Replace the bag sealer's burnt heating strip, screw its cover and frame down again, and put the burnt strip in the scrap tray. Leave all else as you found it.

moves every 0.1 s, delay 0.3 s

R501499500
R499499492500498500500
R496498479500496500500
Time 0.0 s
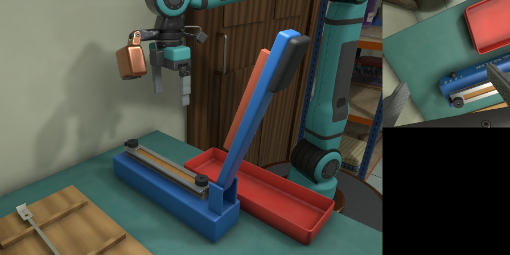C526 R487564426500600500560500420110

R491498462500492500500
R488499448500489500500
R488499447500489500500
R490499454500490500500
R494498468
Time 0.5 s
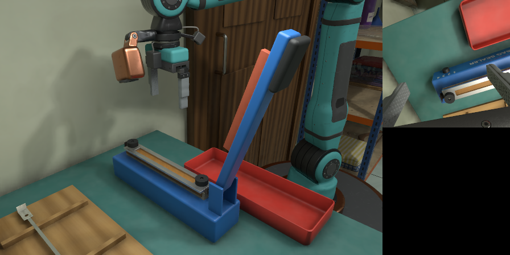C526 R485564418500600500564500423110

R497499481499496500500
R499498491
R500499497
hold
hold
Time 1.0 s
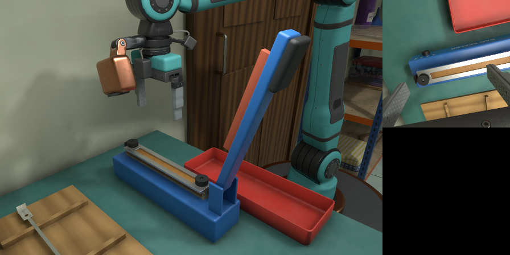C526 R481564403500600500572500431110

hold
hold
hold
R501498501
hold
R502498501
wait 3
R498500501500513500495
R495501502500528500489
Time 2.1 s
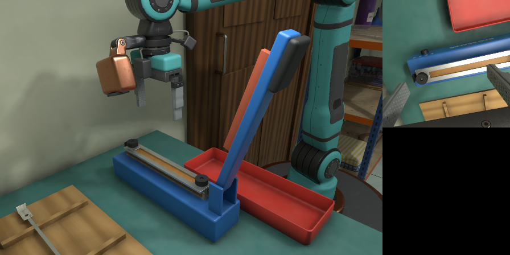C526 R481564402500600500573500431110

R493503503500541500500
R492504503500548500494
R491505503500551501500
R491505503501552501494
R491504503501552500500
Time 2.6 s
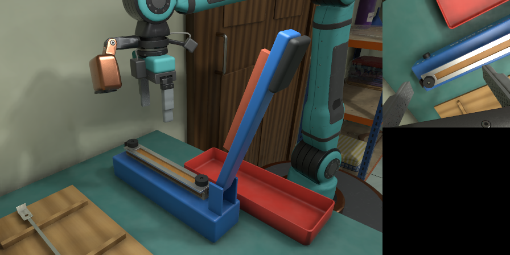C526 R479565403500600500548500412093

R491504503500552500494
R491504503500552500500
R491504504500552501493
R491504504500552500500
R491505504500552500494
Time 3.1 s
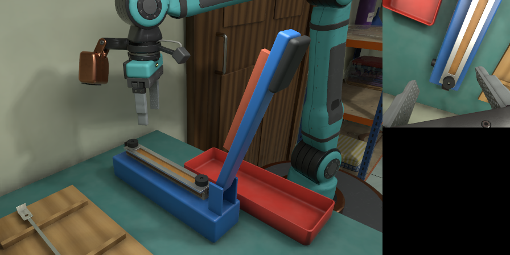C526 R475567404500600500476500403081

R491505503500552500500
R491505503501552500494
R491504503501552500500
R491504503500552500494
R491504503500552500500
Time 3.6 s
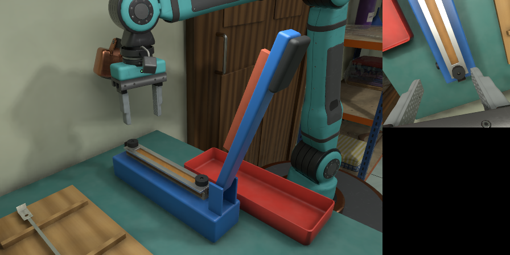C526 R471569406500600500416500446062

R491505503500552500494
R491505503500553500500
R491505503500552500496
R492504503500546500500
R494503503500538500500
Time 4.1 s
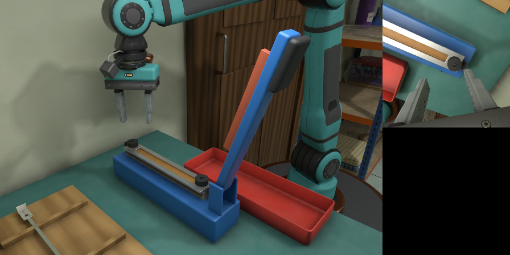C526 R467571407500600500400500510050

R497501502500525500500
hold
hold
hold
hold
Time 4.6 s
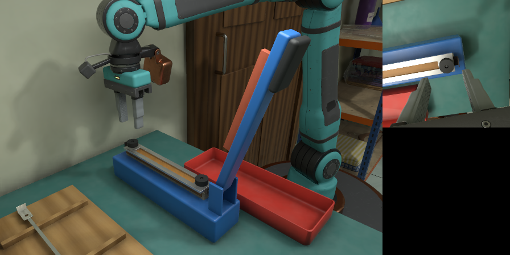C526 R464574408500600500426500567046

R501508500500500500490
R500517500500500500488
R500524500
R500524500
R501520501
R501517501
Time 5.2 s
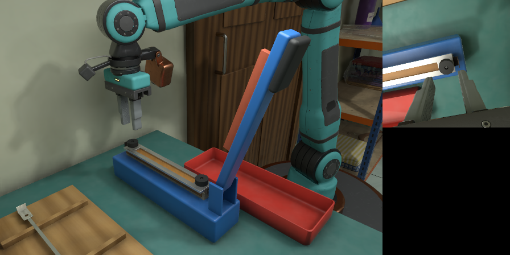C526 R464575408500600500427500569034

R501513500
R501509500
R501505500
R501502500500497500486
R501500500500477500500
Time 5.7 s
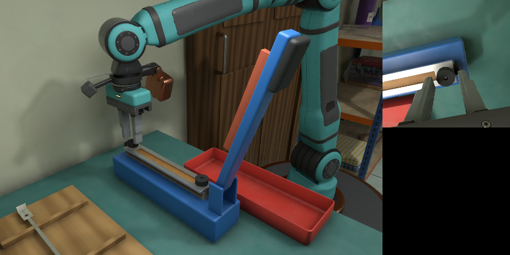C526 R464585408500600500427500569034

R501499500500455500500
R501499500500438500500
R501498500500431500500
R501499501500429501500
R501499501500428501500
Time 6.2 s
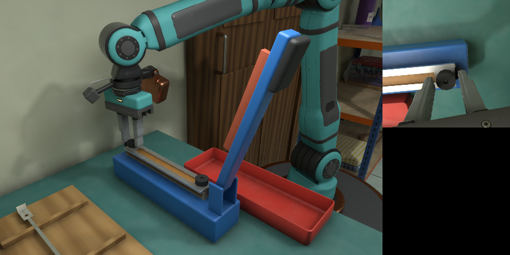C526 R464586408500600500419500559034

R501499501500428501493
R501499501500428500504
R501499501500428500500
R501499501500428500500
R501499501500428500500
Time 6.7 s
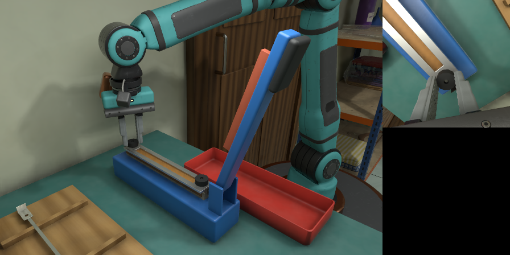C526 R464586408500600500410500456024

R501499501500428500500
R501499501500428500500
R501499501500428500500
R501499501500428500500
R501499501500428499500
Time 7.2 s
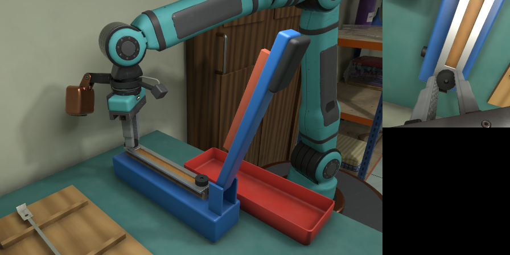C526 R464586408500600501492501400024

R501499501500428499500
R501499501500428499500
R501499501500428499500
R501499501500428499500
R501499501500428499500
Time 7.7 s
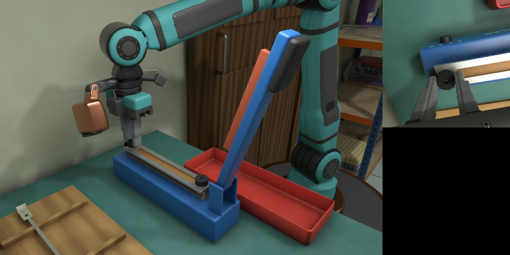C526 R464586408500600500581501442024

R501499501500428499500
R501499501500428499500
R501499501501428499500
R501499501501428500500
R501499501501432500500
